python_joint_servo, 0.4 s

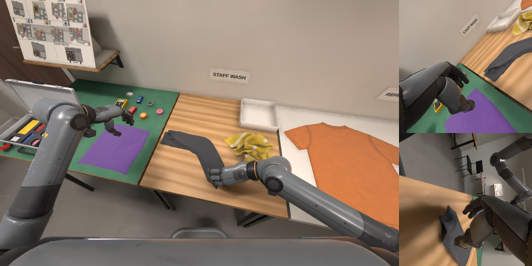R joints -10 59 -32 138 71 -40 -90, 364 -87 853, 55 32 -77, -41 91 9, 61, tips 17 8 124, 27 85 125, 6 85 125, -16 86 121. L joints -3 40 6 128 53 -77 -8, 504 303 973, 9 -4 -99, -87 49 -10, 44, tips 16 -17 123, 26 -77 125, 6 -77 124, -15 -77 121. Torso joints 689. Base. Head 0 53. Camera 124 0 1436, 61 0 -80, 0 -100 0
right.servo_j([-0.183, 1.035, -0.564, 2.410, 1.238, -0.695, -1.563])
right.gripper.move(0.061)
right.move_thumb(0.017, 0.008, 0.124)
right.move_index(0.027, 0.085, 0.125)
right.move_middle(0.006, 0.085, 0.125)
right.move_ring(-0.016, 0.086, 0.121)
left.servo_j([-0.052, 0.697, 0.112, 2.234, 0.921, -1.339, -0.131])
left.gripper.move(0.044)
left.move_thumb(0.016, -0.017, 0.123)
left.move_index(0.026, -0.077, 0.125)
left.move_middle(0.006, -0.077, 0.124)
left.move_ring(-0.015, -0.077, 0.121)
torso.move(0.689)
base.move(0.000, 0.000, 0.000)
head.move(0.000, 0.920)

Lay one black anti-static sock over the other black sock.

right.servo_j([-0.162, 0.995, -0.632, 2.305, 1.298, -0.651, -1.722])
right.gripper.move(0.063)
right.move_index(0.027, 0.086, 0.125)
right.move_middle(0.006, 0.086, 0.125)
left.servo_j([-0.066, 0.696, 0.122, 2.250, 0.912, -1.344, -0.117])
left.move_index(0.027, -0.077, 0.124)
left.move_ring(-0.016, -0.077, 0.121)
